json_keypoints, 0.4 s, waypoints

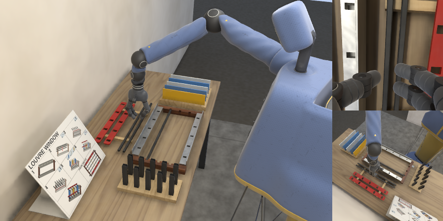R 865 -32 99, 1 1 -100, 92 39 1, 19, tips 0 -22 177, 15 20 178, -15 20 178. Base. Camera -242 1155 1213, 51 -66 -55, -78 -62 3
{"arm": {"points": [863.3, -33.1, 219.3, 846.6, -39.8, 99.1, 882.6, -24.6, 99.6], "thumb": [0.0, -21.7, 176.7], "index": [15.2, 19.8, 177.6], "middle": [-15.2, 19.9, 177.6]}, "base": [0.0, 0.0, 0.000]}

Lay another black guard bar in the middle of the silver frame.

{"arm": {"points": [902.9, -22.6, 199.7, 885.4, -30.4, 79.7, 921.1, -15.3, 79.7], "thumb": [0.0, -21.8, 176.7], "index": [15.2, 19.1, 177.6], "middle": [-15.2, 19.1, 177.7]}, "base": [-0.1, 0.1, 0.000]}
